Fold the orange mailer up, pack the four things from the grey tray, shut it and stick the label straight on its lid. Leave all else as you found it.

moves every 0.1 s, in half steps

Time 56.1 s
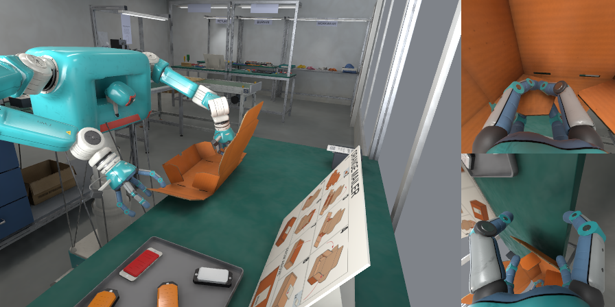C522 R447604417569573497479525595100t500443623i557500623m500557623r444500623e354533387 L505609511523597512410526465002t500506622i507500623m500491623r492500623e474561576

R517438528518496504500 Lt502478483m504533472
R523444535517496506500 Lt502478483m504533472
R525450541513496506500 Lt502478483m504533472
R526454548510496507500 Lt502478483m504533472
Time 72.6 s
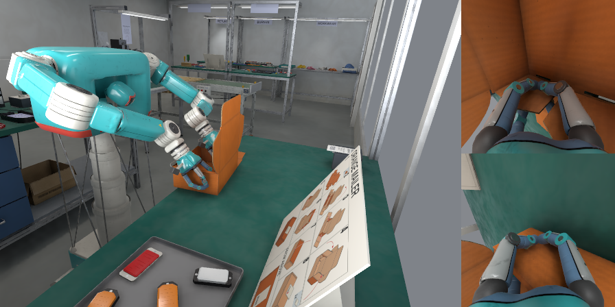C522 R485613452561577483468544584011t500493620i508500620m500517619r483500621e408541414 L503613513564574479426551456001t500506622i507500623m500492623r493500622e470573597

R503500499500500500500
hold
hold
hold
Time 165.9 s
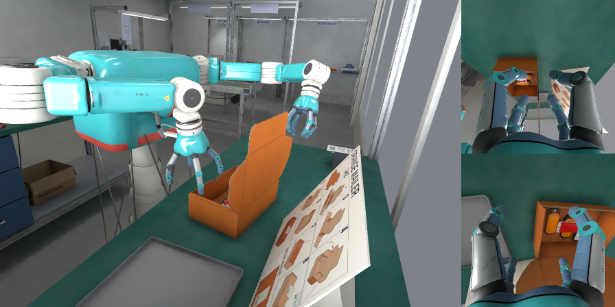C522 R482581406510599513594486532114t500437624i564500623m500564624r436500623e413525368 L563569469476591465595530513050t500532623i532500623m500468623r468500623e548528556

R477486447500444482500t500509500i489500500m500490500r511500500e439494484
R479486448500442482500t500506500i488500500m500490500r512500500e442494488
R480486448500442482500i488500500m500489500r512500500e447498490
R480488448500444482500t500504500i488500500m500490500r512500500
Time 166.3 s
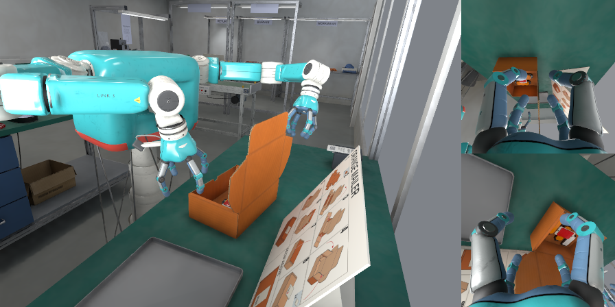C522 R477579395517597519569474568094t500445624i550500623m500552624r450500623e400524366 L562569469476591465595530513050t500532623i532500623m500468623r468500623e548528556

R480486448500444482500t500506500i488500500m500490500r512500500
R487484449498442481500t500507500i488500500m500489500r512500500
R497484450498442481500t500508500i488500500m500489500r512500500
R512482448498442481500t500509500i488500500m500488500r512500500
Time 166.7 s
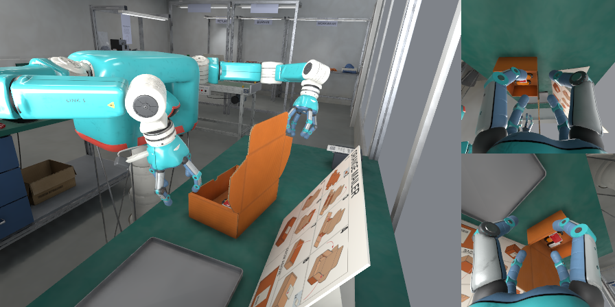C522 R476576383520594527530468590074t500453624i537500623m500540624r463500623e393525365 L562569469476591465595530513050t500532623i532500623m500468623r468500623e548528556

R533478449496444480500t500509500i495500500m500488500r505500500
R556472452495444478500t500511500i494500500m500494500r505500500
R579466451496444476500t500512500m500494500r504500500
R580470458497452479500t500503499i494500499m500494498r506500499e587502517
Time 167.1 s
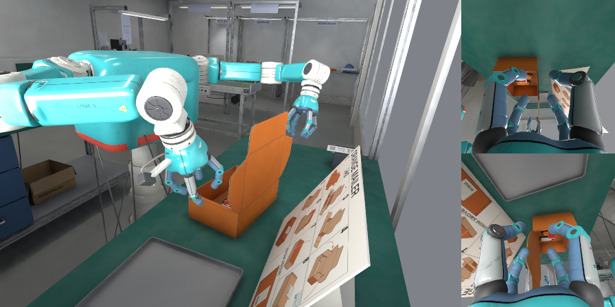C522 R490570372523591535486468594051t500466624i530500623m500531624r470500623e404528366 L562569469476591465595530513050t500532623i532500623m500468623r468500623e548528556

R548482479497474488500t500501500i499500500m500498500r501500500
R513492495498492495500t500504499i496500499m500496499r504500499
Rt500512497i488500496m500488496r511500496
Rt500504500i501500500m500501500r499500500
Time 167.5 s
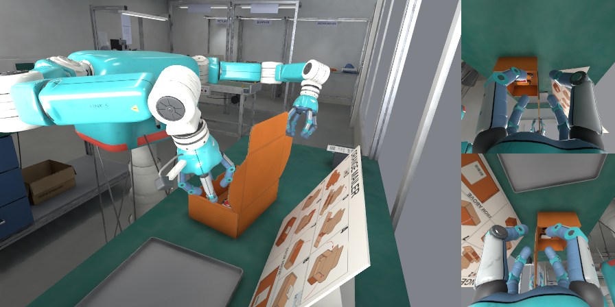C522 R493569371524590536477469592037t500473622i523500621m500523621r477500621e411528368 L562569469476591465595530513050t500532623i532500623m500468623r468500623e548528556

hold
Rt500498501i503500502m500503502r497500502 Lt500499500i499500500m500501500r502500500
R510500516t500504501i497500501m500497501r503500501 L486502487t500496500i496500500m500505500r505500500
R527506537 L472508466r505500500
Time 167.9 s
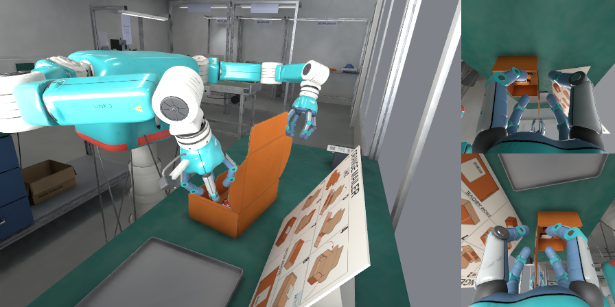C522 R495569372524590535477470593041t500472623i526500623m500526623r473500623e411528368 L561569468476591465595530513048t500531623i531500623m500469623r470500623e548528555

R535510548t500505500i495500500m500495500r505500500 L465510457t500496500i496500500m500505500r505500500
R534510545t500506500i495500500m500495500r505500500 L468508460500498500500t500496500i496500500m500505500r505500500
R527508540t500506500i495500500m500495500r505500500 L473506469t500496500i496500500m500505500r505500500
R522504533t500506500i495500500m500495500r505500500 L476506475t500496500i496500500m500505500r505500500
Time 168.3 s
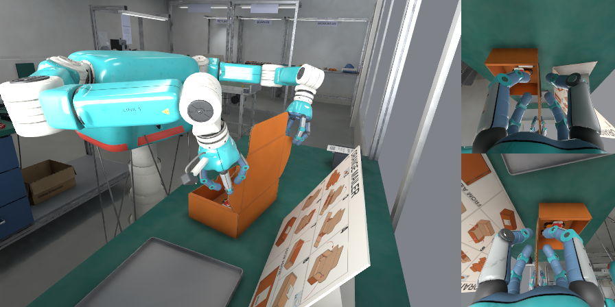C522 R503572382524590536477470593026t500480624i520500623m500520623r480500623e418530370 L554572459477591465595530514035t500525623i526500623m500476623r476500623e547530548

R517502526t500506500i495500500m500494500r505500500 L482504478t500496500i496500500m500505500r505500500
R513502519t500506500i495500500m500494500r505500500 L486502482t500496500i496500500m500505500r505500500
R507500512t500506500i495500500m500494500r505500500 L491500491t500496500i496500500m500505500r505500500
R502498505t500506500i494500500m500494500r505500500 L495498497t500496500i496500500m500505500r505500500
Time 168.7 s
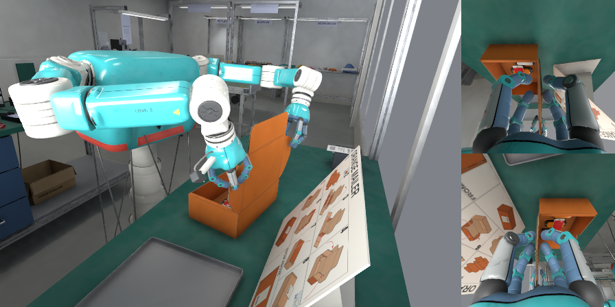C522 R505573385524590535477470593014t500487624i515500623m500514624r484500623e421531371 L552573456477591465595530514026t500520623i522500623m500481623r481500623e547531545

Rt500506500i494500500m500494500r505500500 Lt500496500i496500500m500505500r506500500
Rt500506500i494500500m500494500r506500500 Lt500496500i496500500m500505500r506500500
R496496503500506500500t500503499i494500499m500493499r506500499 L496496503500494500500t500496500i496500500m500505500r506500500
R495496506500514500500t500500499i499500499m500499499r506500500 L493496505500484500500t500496500i495500500m500505500r506500499
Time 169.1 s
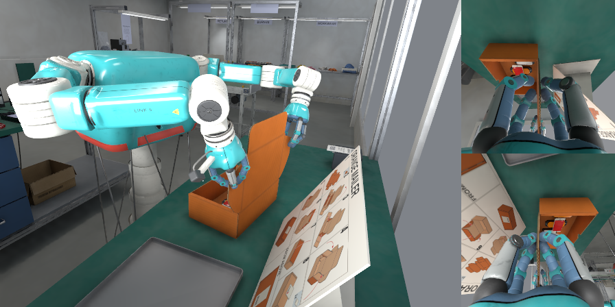C522 R505573386525590535481470593006t500491624i510500624m500510625r490500624e420531371 L552573456478591464594530517015t500515623i517500623m500487623r487500624e547531546

R489498510500526500500t500504498i496500498m500495498r502500499e474490490 L488498507500474500500t500496500i495500500m500505500r501500499e503490526
R485496513500538500500t500511494i488500493m500486492r511500493 L482498509499464502500t500496500i495500500m500506500
R483496516500548500500t500517491i479500488m500477486r519500487 L480496510502452501500t500496500i495500500m500506499
R484496519500554500500t500520488i476500484m500473481r523500484 L475496510502446501500t500501500i495500500m500502499
